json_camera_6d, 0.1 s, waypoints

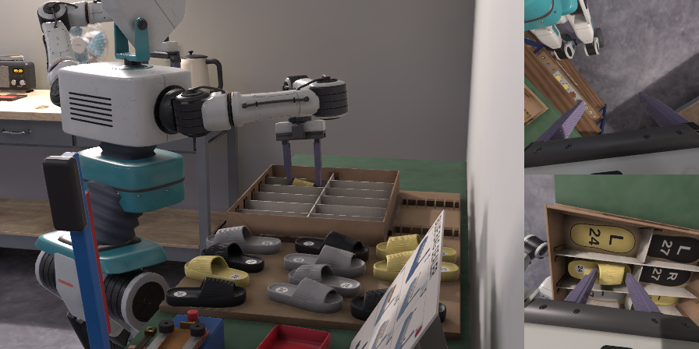R 115 21 2134, 7 99 12, 97 -4 -25, 67. L -309 -242 2404, 1 97 26, -75 -16 64, 128. Base. Camera 626, -1 -97 -26
{"right": {"position": [0.115, 0.021, 2.134], "rotation": [0.240, -0.134, 0.961, 0.968, -0.041, -0.248], "gripper": 0.067}, "left": {"position": [-0.309, -0.242, 2.404], "rotation": [-0.664, 0.200, -0.721, -0.748, -0.161, 0.644], "gripper": 0.128}, "base": [0.000, 0.000, 0.000]}

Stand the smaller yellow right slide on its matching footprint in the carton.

{"right": {"position": [0.115, 0.021, 2.134], "rotation": [0.240, -0.134, 0.961, 0.968, -0.047, -0.248], "gripper": 0.067}, "left": {"position": [-0.310, -0.242, 2.404], "rotation": [-0.664, 0.200, -0.721, -0.748, -0.161, 0.644], "gripper": 0.128}, "base": [0.000, 0.000, 0.000]}
